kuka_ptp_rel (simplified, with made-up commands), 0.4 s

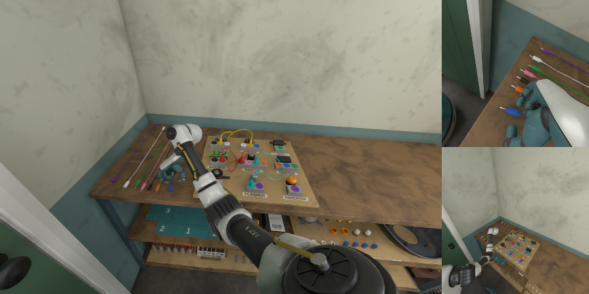R joints 47 13 77 43 -111 -31, 552 -234 24, -33 6 -94, 64 74 -18, 21, tips 17 21 107, 17 70 108, 6 44 74, -10 40 66, -21 39 60. Torso joints 309. Base. Head -41 34. Camera 91 -62 561, 59 -54 -60, -65 -76 4

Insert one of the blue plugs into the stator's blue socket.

PTP_REL {A1 0.30, A2 1.40, A3 -3.57, A4 5.91, A5 2.88, A6 -2.96}
GRIP(14.9)
SET_thumb({thumb_x 0.2, thumb_y 1.9, thumb_z -0.7})
SET_index({index_x -0.3, index_y -3.9, index_z -0.4})
